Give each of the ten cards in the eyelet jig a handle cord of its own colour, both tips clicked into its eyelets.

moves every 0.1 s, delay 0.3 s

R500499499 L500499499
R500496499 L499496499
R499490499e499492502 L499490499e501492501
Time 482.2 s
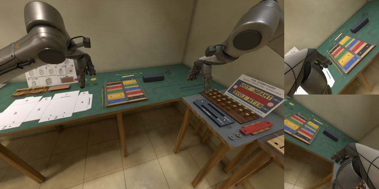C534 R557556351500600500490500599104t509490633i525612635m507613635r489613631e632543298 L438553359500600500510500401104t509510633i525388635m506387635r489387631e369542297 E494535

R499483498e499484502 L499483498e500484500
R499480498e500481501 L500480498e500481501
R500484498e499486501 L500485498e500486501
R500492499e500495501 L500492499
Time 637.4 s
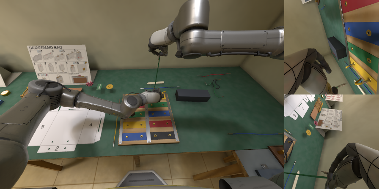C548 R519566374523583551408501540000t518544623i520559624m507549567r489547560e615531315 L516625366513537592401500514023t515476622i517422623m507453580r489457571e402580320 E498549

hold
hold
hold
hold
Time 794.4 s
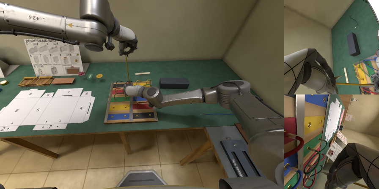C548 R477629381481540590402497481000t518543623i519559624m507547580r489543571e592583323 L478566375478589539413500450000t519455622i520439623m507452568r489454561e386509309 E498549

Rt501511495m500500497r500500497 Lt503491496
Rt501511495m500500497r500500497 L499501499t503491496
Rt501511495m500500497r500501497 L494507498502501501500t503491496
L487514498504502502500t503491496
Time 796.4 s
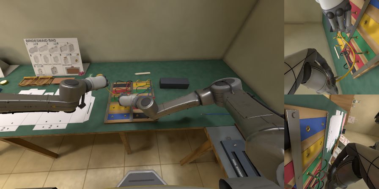C548 R470634363483545587402500481000t518543623i519558624m507548568r489547560e586583326 L433616373469558575408501461000t519455622i520439623m507452568r489453560e356554285 E498549

R501507495499500500500t501512495 L502511489503501501500t504491496
Rt501512495 Lt504491496
Rt501511495 Lt504491496
Rt501511495 Lt504491496
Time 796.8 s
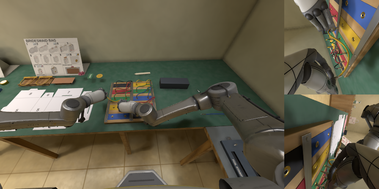C548 R470641356484548586402500481000t518543623i519558624m507548568r489547560e585588324 L430630364468549581407500464000t519455622i520439623m507452568r489453560e354568277 E498549

Rt501511495 Lt504491496
Rt501511495 Lt504491496
Rt501512495 Lt504491496
Rt501512495 L501499500t504491496
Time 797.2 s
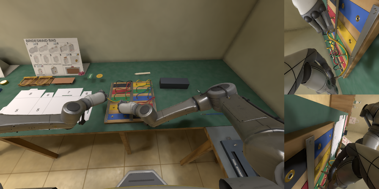C548 R470641356484549586402500481000t518543623i519558624m507548568r489547560e585588324 L430630364469549582407500464000t519455622i520439623m507452568r489453560e354568277 E498549

Rt501512495 Lt504491496
Rt501511494 Lt504491496
Rt501511494 L502498499t504491496
Rt501511494 Lt504491496
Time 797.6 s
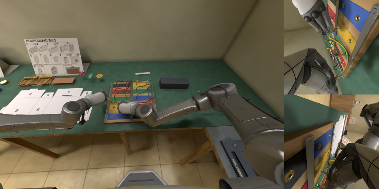C548 R470641356484549586402500481000t518543623i519559624m507548568r489547560e585588324 L430630365469549582407500464000t519455622i520439623m507452568r489453560e354568277 E498549

Rt501512495 Lt504491496
R501499498t501512495 Lt504491496
R502500496t501512495 Lt504491496
R502501495t501512495 Lt504491496
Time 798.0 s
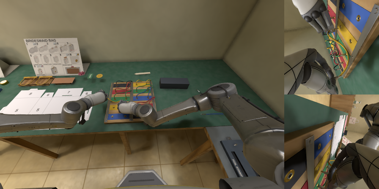C548 R470641356484549586402500481000t518543623i519558624m507548568r489547560e585588324 L431630365469549582407500464000t519455622i520439623m507452568r489453560e354568278 E498549

R501502497t501512494 Lt504491496
R501502498t501512494 Lt504491496
R501503499t501512494 Lt504491496
R501504499t501512495 Lt505491496
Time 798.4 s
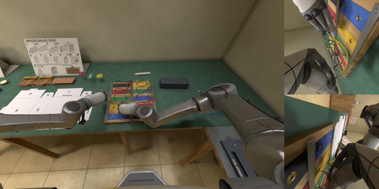C548 R470642355484548586402500481000t518543623i519558624m507548568r489547560e585589323 L431630365469549582407500464000t519455622i520439623m507452568r489453560e354568278 E498549

R502503498t501512495 Lt505491496
R502502497t501512495 Lt505491496
R502501497t501512494i502491495 Lt505491496
Rt501512494 Lt505491496
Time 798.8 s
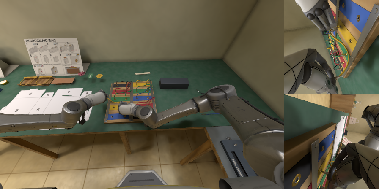C548 R470643355484548586402500481000t518543623i519558624m507548568r489547560e585590323 L431630365469549582407500464000t519455622i520439623m507452568r489453560e354568278 E498549

Rt501512494 Lt505491496
Rt501512495 Lt505491496
R501500499t501511495 Lt505491496
Rt501511495 Lt505491496
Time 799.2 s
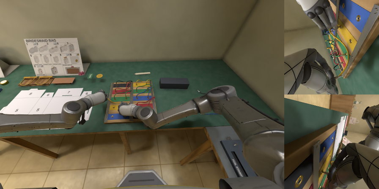C548 R470644355484548586402500481000t518543623i520559624m507548568r489547560e585591322 L431630365469549582407500464000t519455622i520439623m507452568r489453560e354568278 E498549

Rt501511495 Lt505491496
Rt501513494i502490495 Lt505491496
Rt502518491i503484491 Lt505491496
R501501500t502520490i503483490 Lt505491496
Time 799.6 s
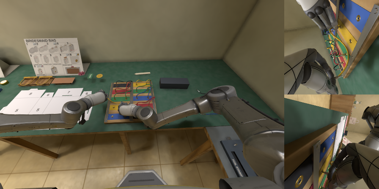C548 R470644355484548586402500481000t518543623i520559624m507548568r489547560e585591322 L431630365469549582407500464000t519455622i520439623m507452568r489453560e354568278 E498549

R501502500t502520490i503482490 Lt505491496
R501503500t502520490 Lt505491496
R501503500t502520490 Lt505491496
R501503500t502520490 Lt505491496
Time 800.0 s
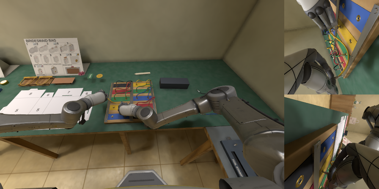C548 R470644355484548586402500481000t518544623i519559624m507548568r489547560e585591322 L431630365469549582407500464000t519455622i520439623m507452568r489453560e354568278 E498549

R501503499t502520489 Lt505491496
Rt502520489 Lt505491496
Rt502520489 Lt505491496
Rt502520490 Lt505491496
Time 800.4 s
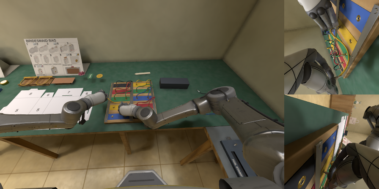C548 R470645355483548586402500481000t518544623i519558624m507548568r489547560e585592322 L431630365469549582407500464000t519455622i520439623m507452568r489453560e354568278 E498549

Rt502521488i504481488 Lt505491496
Rt503529482i506474481 Lt505491496
Rt504530481i507473480 Lt505491496
R501502499t504531481i506472480 Lt505491496
R501503499t504531480 Lt505491496
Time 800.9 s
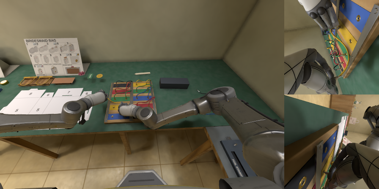C548 R470645355483548586402500481000t518544623i519558624m507548568r489547560e585592322 L431630365469549582407500464000t519455622i520439623m507452568r489453560e354568278 E498549

R502505499t504531480 Lt505491496
R502507499t504531480 Lt505491496
R502508499t504531480 Lt505491496
R501506499t504531480 Lt505491496
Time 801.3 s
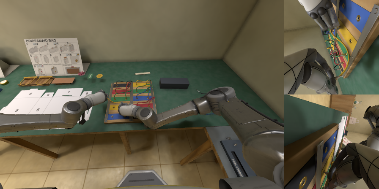C548 R470645355483548586402500481000t518544623i519558624m507548568r489547560e585592322 L431630365469549582407500464000t519455622i520439623m507452568r489453560e354568278 E498549

Rt504531480 Lt505491496
Rt504531482i507472479 Lt505491496
Rt504531482 Lt505491496
Rt504531482 Lt505491496
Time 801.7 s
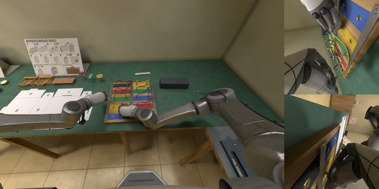C548 R470646356483548586402500481000t518544623i519558624m507548568r489547560e585593322 L431630365469549582407500464000t519455622i520439623m507452568r489453560e354568278 E498549

Rt504531482 Lt505491496
Rt504531482 Lt505491496
Rt504527485i506475482 Lt505491496
R502505499t501512495i502489494 Lt505491496
R502503499t500499500i500500501 Lt505491496
R502501500i500501500 Lt505491496
R502499499t500499500i500501500 L501499499t505491496
R503494494t500499500i500501500 L508500495t505491496
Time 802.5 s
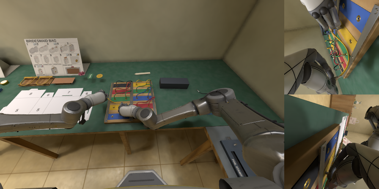C548 R470647355483548586402500481000t518543623i519558624m507548568r489547560e585593321 L431630365469549582407500464000t519455622i520439623m507452568r489453560e354568278 E498549

R506490488t500497500i500502500 L517502491t505491496
R515486489t499494499i499506499m500499503r500499502e513487501 L527505486t505491496e512514515
R525483496t499492499i499508499m500499506r500499505 L534507483500499501500t505491496
R532482503t499490500i499510500m500498508r500499506 L534512483t505491496
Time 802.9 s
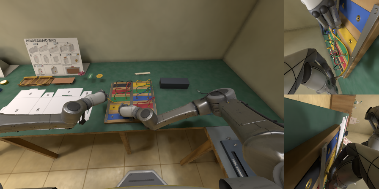C548 R471646354484549586402500481000t518542623i519560625m507548568r489547560e586593321 L432630364469549582407500464000t519455622i520439623m507452568r489453560e354568278 E498549

R533483507t499490500i499510500m500500507r500499506 L529518485t505491496
R528484507t499491500i499508500m500500506r500499505 L521519490t505491496
R521487505r500498504 L513517494t505491496
R513492503r500499503 L507511496t505491496
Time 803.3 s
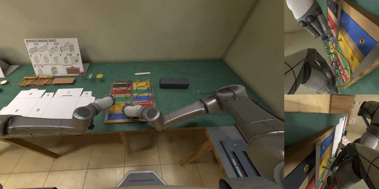C548 R481640352483549586402500481009t517532622i518569624m507546575r489545566e597585320 L445635357468549581407500463000t519455622i520439623m507452568r489453560e361579285 E498549

Rm499500501 Lt505491496
L501500499t505491496
R500500499 Lt505491496
Lt505491496
